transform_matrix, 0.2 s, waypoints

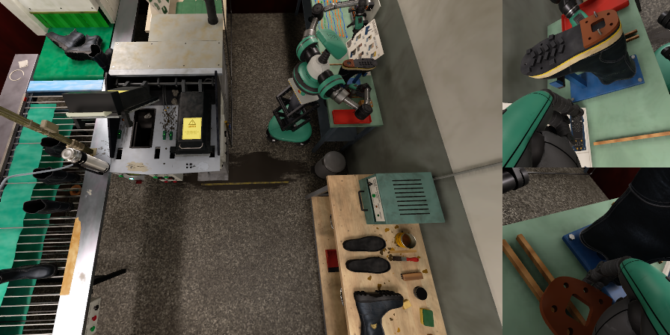R 398 -154 838, 0 0 -100, -3 100 0, 73, tips 16 4 124, 24 91 126, 6 93 125, -10 42 56, -22 41 52. L 493 241 1125, -1 24 -97, -2 97 24, 70, tips 15 12 123, 15 -102 125, 6 -43 74, -10 -40 66, -21 -39 59. Base. Camera -930 -908 2448, 11 25 -96, 93 -38 1
right matrix: -0.999 -0.033 -0.002 0.398 -0.033 0.999 -0.002 -0.154 0.002 -0.002 -1.000 0.838; gripper: 0.073; thumb: 0.016 0.004 0.124; index: 0.024 0.091 0.126; middle: 0.006 0.093 0.125; ring: -0.010 0.042 0.056; little: -0.022 0.041 0.052
left matrix: -1.000 -0.016 -0.009 0.493 -0.018 0.971 0.240 0.241 0.005 0.240 -0.971 1.125; gripper: 0.070; thumb: 0.015 0.012 0.123; index: 0.015 -0.102 0.125; middle: 0.006 -0.043 0.074; ring: -0.010 -0.040 0.066; little: -0.021 -0.039 0.059
base: 0.000 0.000 0.000

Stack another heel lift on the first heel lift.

right matrix: -1.000 0.002 -0.002 0.398 0.002 1.000 -0.002 -0.153 0.002 -0.002 -1.000 0.889; gripper: 0.058; thumb: 0.016 0.016 0.124; index: 0.023 0.086 0.126; middle: 0.006 0.085 0.125; ring: -0.011 0.042 0.056; little: -0.022 0.042 0.051
left matrix: -1.000 -0.016 -0.008 0.492 -0.017 0.971 0.240 0.241 0.004 0.240 -0.971 1.125; index: 0.016 -0.105 0.124; little: -0.021 -0.040 0.059
